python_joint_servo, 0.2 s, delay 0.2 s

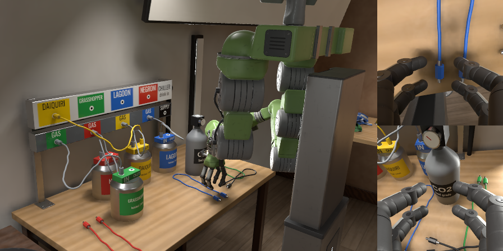R joints 58 -14 21 115 90 -112 83, 449 -406 273, 84 18 -51, 12 -98 -14, 33, tips 18 -25 147, 18 25 147, -18 24 147, -18 -25 147. L joints -51 15 43 29 147 106 -85, 395 -201 69, -1 0 -100, -23 -97 0, 34, tips 19 25 147, 18 -25 147, -18 -25 146, -18 25 146. Torso joints 786. Base. Camera -368 1028 767, 57 -77 -28, -80 -61 4
right.servo_j([1.016, -0.236, 0.374, 2.004, 1.578, -1.950, 1.450])
right.gripper.move(0.033)
right.move_thumb(0.018, -0.025, 0.147)
right.move_index(0.018, 0.025, 0.147)
right.move_middle(-0.018, 0.024, 0.147)
right.move_ring(-0.018, -0.025, 0.147)
left.servo_j([-0.897, 0.256, 0.758, 0.511, 2.562, 1.855, -1.492])
left.gripper.move(0.034)
left.move_thumb(0.019, 0.025, 0.147)
left.move_index(0.018, -0.025, 0.147)
left.move_middle(-0.018, -0.025, 0.146)
left.move_ring(-0.018, 0.025, 0.146)
torso.move(0.786)
base.move(0.000, 0.000, 0.000)

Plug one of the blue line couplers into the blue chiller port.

right.move_thumb(0.018, -0.024, 0.147)
right.move_index(0.018, 0.024, 0.147)
right.move_ring(-0.018, -0.026, 0.146)
left.servo_j([-0.899, 0.279, 0.689, 0.507, 2.593, 1.787, -1.455])
left.gripper.move(0.028)
left.move_thumb(0.019, 0.022, 0.146)
left.move_index(0.018, -0.022, 0.146)
left.move_middle(-0.018, -0.023, 0.146)
left.move_ring(-0.018, 0.022, 0.146)
